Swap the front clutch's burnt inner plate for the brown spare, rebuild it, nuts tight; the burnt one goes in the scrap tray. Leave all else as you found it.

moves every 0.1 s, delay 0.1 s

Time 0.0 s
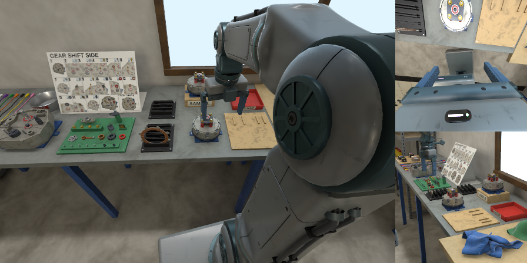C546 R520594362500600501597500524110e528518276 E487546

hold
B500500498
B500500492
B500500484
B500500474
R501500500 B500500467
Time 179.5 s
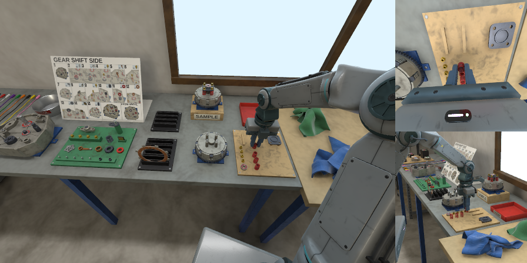C546 R559644369500600500600500495016e571534298 E521546

R500509499
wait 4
R500500500500500500510
hold
hold
hold
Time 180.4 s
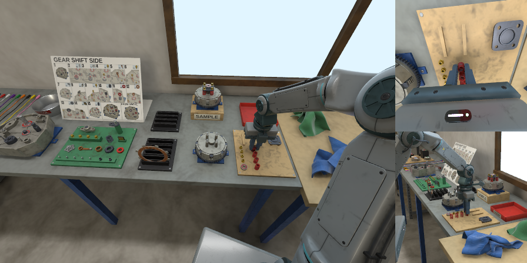C546 R559646369501600501600500495016e571535299 E521546

hold
hold
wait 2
R500498500
R500490500
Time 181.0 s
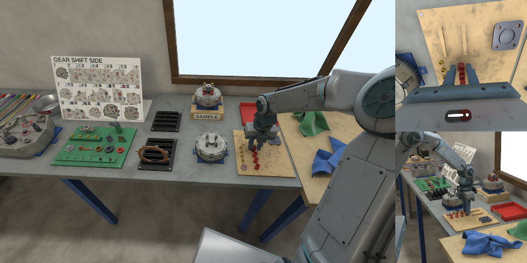C546 R559646369501600500600499495026e571535298 E521546

R500479500
R499465500
R497456500500500500511
R486458499
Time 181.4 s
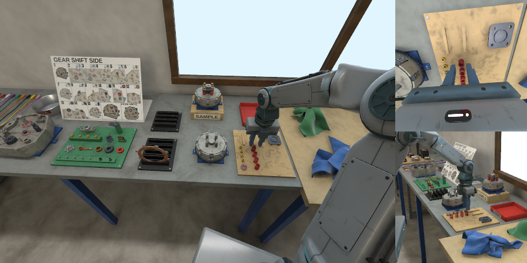C546 R559634369501600501600499495026e568530292 E521546

R473467499
R460481500
R452491500
R449497499
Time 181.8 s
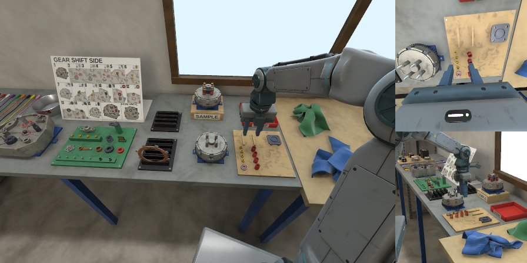C546 R546622368501600501600499495037e562528290 E521546

R448499499e489503511
R449500499500500501500e489504513
R452501500
R462501499
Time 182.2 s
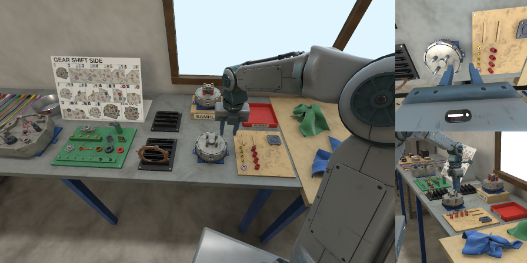C546 R523622368500600500600500495037e556529295 E521546

R474500499
R487499499
R496500500
hold
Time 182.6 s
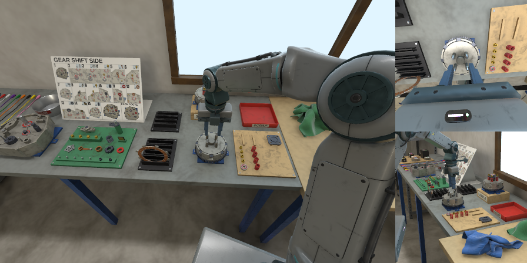C546 R514622368500600501600500495037e554530296 E521546

hold
R500508500
R500516500
R500520500
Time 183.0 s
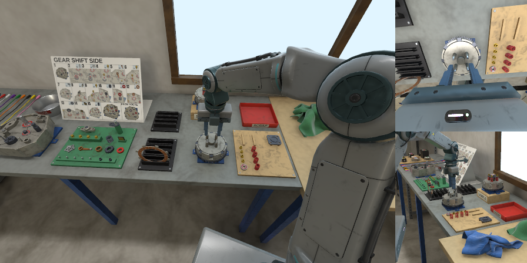C546 R514625368500600500600500495037e554531298 E521546

R500520500
R500520500
R500518500
R500510500
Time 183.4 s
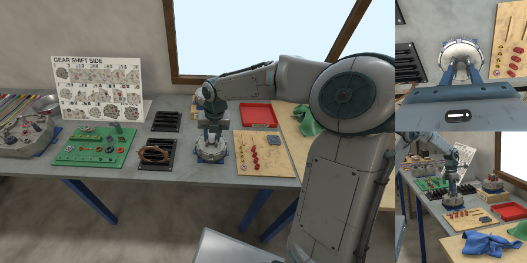C546 R514633368500600500600500495037e554533302 E521546

hold
R501500500
R501500500499500500463
hold
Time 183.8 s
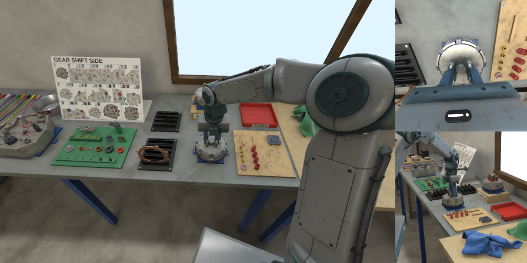C546 R514635368500600500600500495029e554533302 E521546

hold
hold
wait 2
R500488500
R500477500
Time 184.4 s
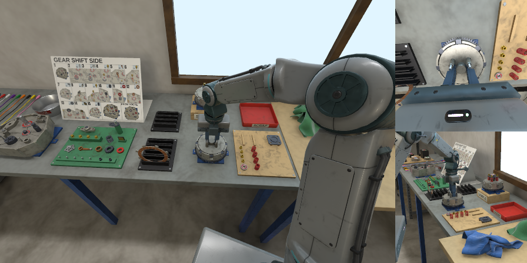C546 R514633368500600500600500495025e554533301 E521546

R500469500
R501469500
R505478499
R511489497
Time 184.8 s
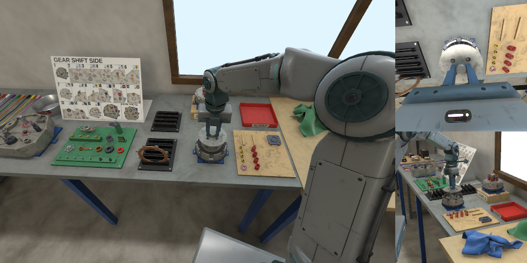C546 R515622368500600500600500495025e554530296 E521546

R525497495
R539499493e513494483
R548499491e515493480
R551500490e513493480
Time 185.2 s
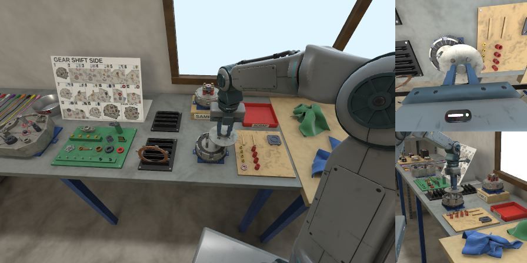C546 R530621365500600500600500495025e558527289 E521546

R551500490
R551500490
R552500490
R552500490
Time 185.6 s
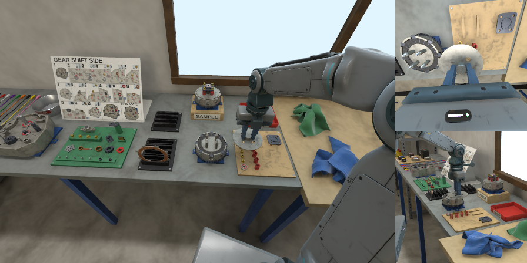C546 R552621361500600500600500495025e562525282 E521546

R551500491
R550503491
R545513491
R537524493500501499500
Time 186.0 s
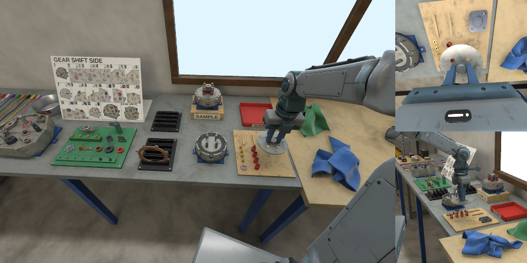C546 R573623357500600500600500495025e567525279 E521546

R523536496
R509544498
R501541499e517512518
R500533500
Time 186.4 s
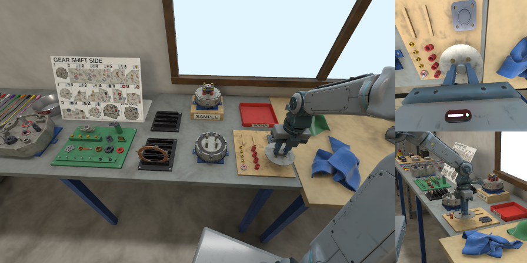C546 R579640355501600499600499494025e574529285 E521546

R500524500
R499518500
R499509500
R500502500
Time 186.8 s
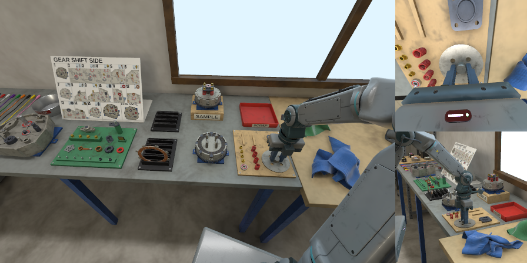C546 R579648356501600500600499494025e577532290 E521546

hold
hold
R500502500500500500512
hold
hold
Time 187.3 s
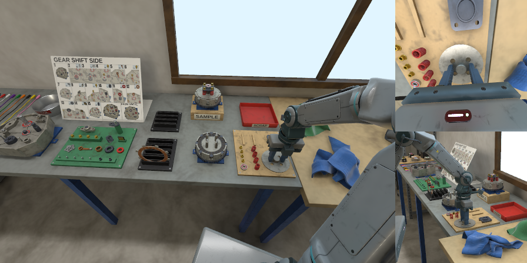C546 R579648356501600500600499494037e577532290 E521546

R500500500
R500495500
R500486500
R500472500
R500460500
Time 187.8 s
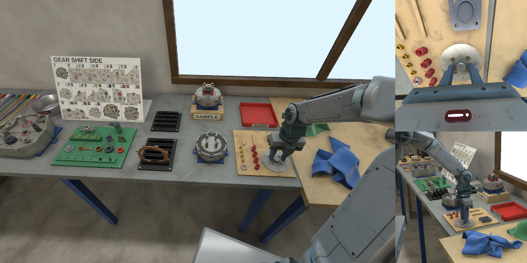C546 R579642356501600500600499494037e575530286 E521546

R495455501500500500493
R486457503
R474466506
R462479509
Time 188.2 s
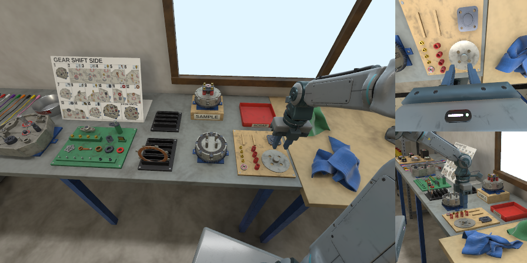C546 R573625357501600500600499494030e567525279 E521546

R453491511500500501500
R450497511
R450499511
R450500511
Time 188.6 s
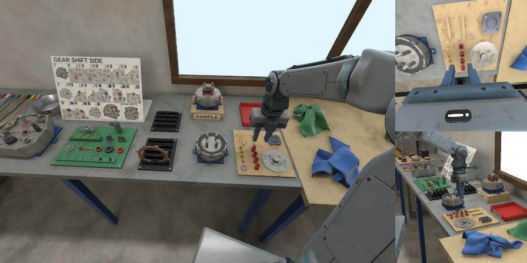C546 R552622362500600500600500494030e562525283 E521546

R450501511
R452500511e494507519
R459500510
R469500507
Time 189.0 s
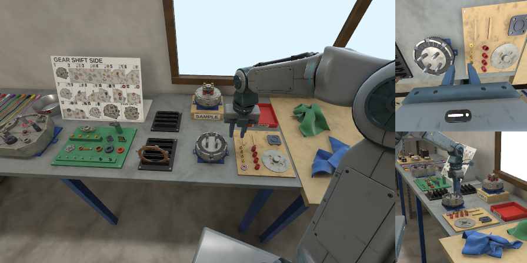C546 R532622366500600500600500494030e559528290 E521546

R481500504
hold
R500500500
hold
